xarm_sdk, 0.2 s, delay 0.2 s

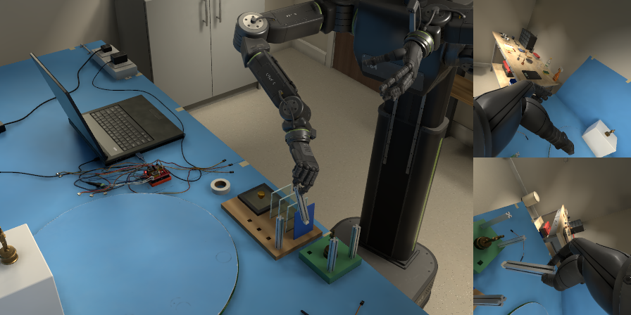R 577 11 237, 49 2 -87, 29 94 18, 4, tips 14 27 104, 15 49 105, 6 37 53, -8 36 47, -18 35 43. L 503 131 572, 71 -61 -36, -61 -78 12, 81, tips 13 10 103, 18 -89 104, 3 -89 105, -11 -90 102, -24 -88 86. Base. Camera 1505 604 1142, -61 -53 -59, -65 76 0
right.set_servo_cartesian([576.6, 10.7, 237.1, 168.4, 27.3, 157.8])
right.set_gripper_position(38)
right.move_thumb(13.7, 26.9, 104.2)
right.move_index(15.0, 48.8, 105.3)
right.move_middle(5.6, 37.4, 52.7)
right.move_ring(-8.4, 35.5, 47.1)
right.move_little(-18.3, 35.1, 43.0)
left.set_servo_cartesian([503.1, 130.8, 571.5, 161.8, -67.8, -21.2])
left.set_gripper_position(850)
left.move_thumb(12.6, 10.3, 103.3)
left.move_index(17.8, -89.0, 104.3)
left.move_middle(3.3, -89.5, 105.3)
left.move_ring(-10.6, -90.1, 102.1)
left.move_little(-23.6, -87.9, 85.7)
base.move(0.0, 0.0, 0.0)

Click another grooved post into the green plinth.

right.set_servo_cartesian([574.8, 23.4, 161.4, 166.4, 25.0, 157.2])
right.set_gripper_position(0)
right.move_thumb(15.8, 41.9, 99.2)
right.move_index(16.1, 35.2, 99.8)
right.move_middle(5.7, 37.4, 52.6)
right.move_ring(-8.8, 34.9, 47.5)
right.move_little(-17.9, 35.1, 42.9)
left.set_servo_cartesian([502.3, 130.3, 572.1, 161.9, -67.8, -21.3])
base.move(-0.2, -0.1, 0.0)
